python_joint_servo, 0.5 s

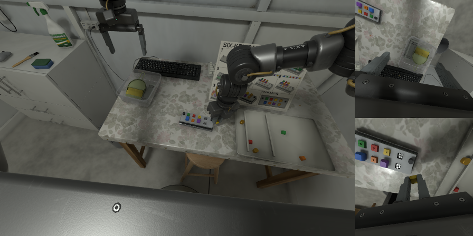R joints 100 19 -113 110 -68 3 -22, 472 -139 83, -1 0 -100, 38 -93 0, 17. L joints 129 18 -127 80 -75 40 145, 588 234 325, 0 0 -100, 0 100 0, 110. Torso joints 667. Base. Camera 121 6 601, 56 5 -83, 10 -100 0
right.servo_j([1.744, 0.324, -1.972, 1.917, -1.195, 0.045, -0.391])
right.gripper.move(0.017)
left.servo_j([2.250, 0.317, -2.209, 1.396, -1.310, 0.696, 2.531])
left.gripper.move(0.110)
torso.move(0.667)
base.move(0.000, 0.000, 0.000)

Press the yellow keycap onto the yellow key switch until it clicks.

right.servo_j([1.673, 0.137, -1.916, 1.615, -1.237, 0.084, 0.031])
right.gripper.move(0.000)
left.servo_j([2.251, 0.317, -2.209, 1.397, -1.310, 0.696, 2.532])
